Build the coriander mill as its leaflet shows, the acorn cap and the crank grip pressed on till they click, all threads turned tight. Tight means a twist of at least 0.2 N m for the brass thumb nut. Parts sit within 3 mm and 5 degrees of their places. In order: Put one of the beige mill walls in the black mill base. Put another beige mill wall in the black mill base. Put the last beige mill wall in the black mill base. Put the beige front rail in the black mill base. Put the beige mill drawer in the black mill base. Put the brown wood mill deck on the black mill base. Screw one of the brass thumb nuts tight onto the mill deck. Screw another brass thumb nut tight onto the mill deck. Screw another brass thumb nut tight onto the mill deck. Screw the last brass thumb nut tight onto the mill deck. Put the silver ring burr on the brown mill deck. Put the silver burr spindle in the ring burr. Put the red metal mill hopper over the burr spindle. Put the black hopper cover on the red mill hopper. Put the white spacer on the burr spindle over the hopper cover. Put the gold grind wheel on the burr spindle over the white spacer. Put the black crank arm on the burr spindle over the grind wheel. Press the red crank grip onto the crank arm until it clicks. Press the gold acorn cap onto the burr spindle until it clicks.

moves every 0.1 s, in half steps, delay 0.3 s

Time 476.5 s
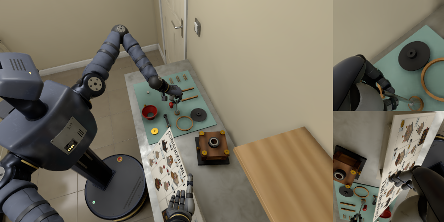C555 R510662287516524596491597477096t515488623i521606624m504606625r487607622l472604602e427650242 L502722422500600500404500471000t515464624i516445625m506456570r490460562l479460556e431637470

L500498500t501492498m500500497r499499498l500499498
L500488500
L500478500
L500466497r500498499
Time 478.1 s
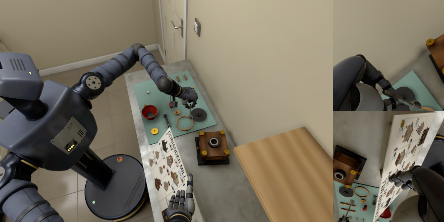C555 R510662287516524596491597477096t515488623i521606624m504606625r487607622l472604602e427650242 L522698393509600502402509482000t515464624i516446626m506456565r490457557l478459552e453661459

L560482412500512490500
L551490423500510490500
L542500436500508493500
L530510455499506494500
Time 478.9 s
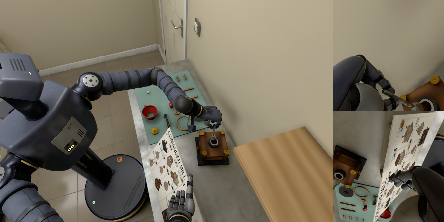C555 R510662287516524596491597477096t515488623i521606624m504606625r487607622l472604602e427650242 L545692359521598501402521497000t515464624i516445626m506456565r490457557l478459552e476674427

hold
hold
hold
L500500500
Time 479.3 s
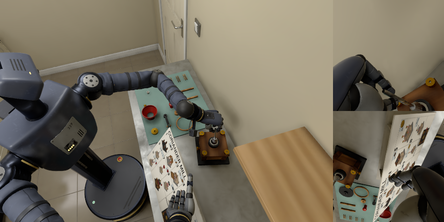C555 R510662287516524596491597477096t515488623i521606624m504606625r487607622l472604602e427650242 L547696357522598501402522498000t515464624i516445626m506456565r490457557l478459552e476676426

L501504498
L501506498
L500506497
L500506497
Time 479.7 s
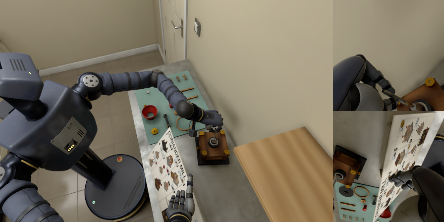C555 R510662287516524596491597477096t515488623i521606624m504606625r487607622l472604602e427650242 L547696357522598501402522498000t515464624i516445626m506456565r490457557l478459552e476676426

L498506499
hold
hold
L500500500
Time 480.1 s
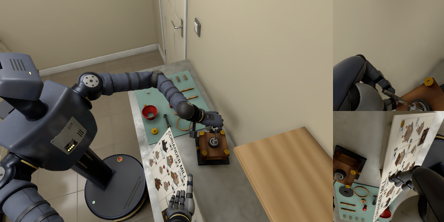C555 R510662287516524596491597477096t515488623i521606624m504606625r487607622l472604602e427650242 L547698357522598501402522498000t515464624i516445626m506456565r490457557l478459552e476677426

hold
hold
L496498502
L493500502
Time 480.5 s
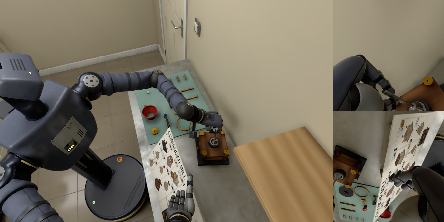C555 R510662287516524596491597477096t515488623i521606624m504606625r487607622l472604602e427650242 L547698357522598501402522498000t515464624i516445626m506456565r490457557l478459552e476677426

L492500501
L493500500
L494500501
L497500500
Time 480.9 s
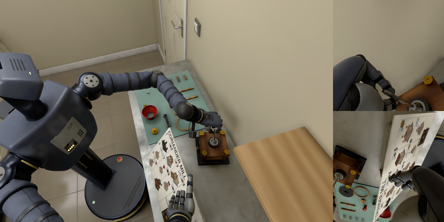C555 R510662287516524596491597477096t515488623i521606624m504606625r487607622l472604602e427650242 L546699357522598501402522498000t515464624i516445626m506456565r490457557l478459552e476677426

L500500500
L503502500
hold
hold
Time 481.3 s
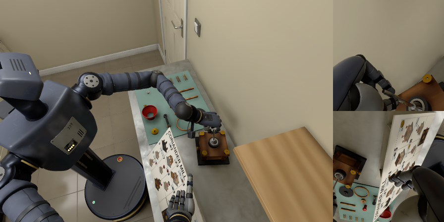C555 R510662287516524596491597477096t515488623i521606624m504606625r487607622l472604602e427650242 L545699357522598501402522498000t515464624i516445626m506456565r490457557l478459552e476677427

L500500500
hold
L500498500
hold
